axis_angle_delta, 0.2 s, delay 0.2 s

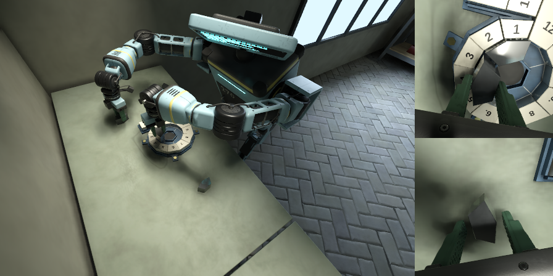R 579 -334 43, 0 0 -100, -12 99 0, 51. L 497 -96 82, 0 -1 -100, -99 11 0, 33. Base. Camera 746 449 768, -46 -43 -78, -75 65 8

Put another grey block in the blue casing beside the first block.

right position: 0.0 0.0 -0.2; rotation: -0.33 -0.85 0.41 0.1
left position: 0.1 -0.2 -2.1; rotation: -0.07 -0.01 -1.00 0.5; gripper: 0.0
base: 0.0 0.0 0.0
